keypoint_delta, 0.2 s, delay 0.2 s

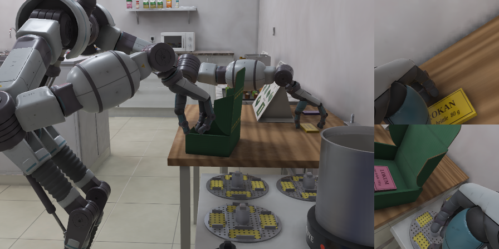R 17 298 1126, 1 100 0, 93 -1 37, 21, tips 21 37 153, 30 78 154, 6 79 154. L 546 419 1627, 2 100 0, -100 2 3, 79, tips 21 -8 153, 30 -107 154, 5 -108 155. Base. Camera 492, 0 25 97, 100 1 0

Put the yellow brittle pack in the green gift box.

R500500500503500502495500498t500500500i500500500m500500500 L500511500497501500505500500t500499500i500501500m500500500 B500500500
